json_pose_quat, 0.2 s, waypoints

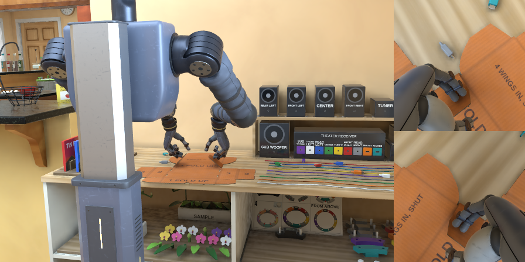R 679 -107 67, 21 67 -71, 28 -74 -62, 33, tips 15 23 124, 24 71 125, 6 71 125, -10 40 66, -21 39 59. L 669 20 70, 31 -63 -71, -16 -77 61, 34, tips 15 -22 124, 24 -71 125, 6 -71 125, -10 -40 66, -22 -39 59. Base. Camera -1089 -504 479, 95 25 -17, 25 -97 -3
{"right": {"position": [0.679, -0.107, 0.067], "rotation": [0.350, -0.920, -0.096, -0.150], "gripper": 0.033, "thumb": [0.015, 0.023, 0.124], "index": [0.024, 0.071, 0.125], "middle": [0.006, 0.071, 0.125], "ring": [-0.010, 0.040, 0.066], "little": [-0.021, 0.039, 0.059]}, "left": {"position": [0.669, 0.020, 0.070], "rotation": [0.337, 0.924, -0.024, 0.177], "gripper": 0.034, "thumb": [0.015, -0.022, 0.124], "index": [0.024, -0.071, 0.125], "middle": [0.006, -0.071, 0.125], "ring": [-0.010, -0.040, 0.066], "little": [-0.022, -0.039, 0.059]}, "base": [0.000, 0.000, 0.000]}

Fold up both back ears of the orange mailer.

{"right": {"position": [0.681, -0.124, 0.094], "rotation": [0.316, -0.932, -0.089, -0.152], "ring": [-0.010, 0.040, 0.067]}, "left": {"position": [0.667, 0.035, 0.096], "rotation": [0.302, 0.936, -0.017, 0.179], "ring": [-0.010, -0.040, 0.067], "little": [-0.020, -0.039, 0.059]}}
